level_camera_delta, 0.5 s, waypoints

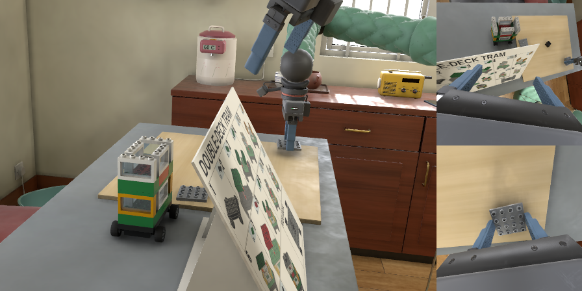R 213 399 1333, 0 100 0, 6 0 100, 63. L 87 91 751, -32 87 38, 54 -16 83, 110. Base. Camera 440, 2 30 95, 100 -5 0

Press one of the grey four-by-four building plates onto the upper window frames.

R443430435500476500487 L500500500 B500500500
